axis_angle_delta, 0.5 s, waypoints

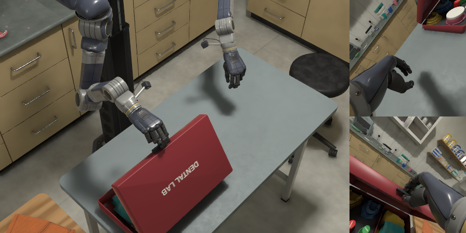R 528 -342 1084, 49 -2 -87, 87 -3 49, 7, tips 15 36 124, 23 57 125, 6 58 125, -10 41 62, -21 40 56. L 439 169 943, 0 0 -100, -91 42 0, 20, tips 15 -29 124, 24 -64 125, 7 -64 125, -10 -41 66, -21 -39 60. Base. Camera 1246 -1075 2353, -45 50 -74, 74 67 0

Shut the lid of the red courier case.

right position: -2.3 0.0 -1.6; rotation: 0.02 -1.00 -0.01 4.7; gripper: 1.5; thumb: 0.0 -0.5 0.0; index: 0.0 0.5 0.0; middle: 0.0 0.4 0.0; ring: 0.0 0.0 0.0; little: 0.0 0.0 0.0
left position: 0.0 0.0 0.0; gripper: 2.0; thumb: 0.0 0.1 0.0; index: 0.0 0.0 -0.1; middle: 0.0 0.0 0.0; ring: 0.0 0.0 0.0; little: 0.0 0.0 0.0
base: 0.0 0.0 0.0
